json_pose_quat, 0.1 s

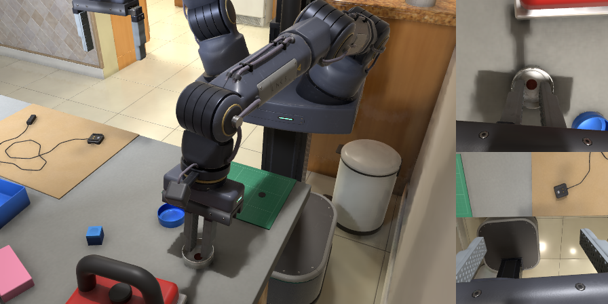R 485 -224 1072, 0 0 -100, 0 -100 0, 110. L 719 59 876, 17 -3 -99, -7 -100 2, 17. Camera 1107 261 1356, -76 -30 -57, -37 93 0
{"right": {"position": [0.485, -0.224, 1.072], "rotation": [0.001, -1.000, 0.001, 0.001], "gripper": 0.110}, "left": {"position": [0.719, 0.059, 0.876], "rotation": [0.014, 0.996, -0.036, 0.084], "gripper": 0.017}}

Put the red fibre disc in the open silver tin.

{"right": {"rotation": [0.000, -1.000, 0.001, 0.001]}, "left": {"position": [0.717, 0.059, 0.905], "gripper": 0.057}}
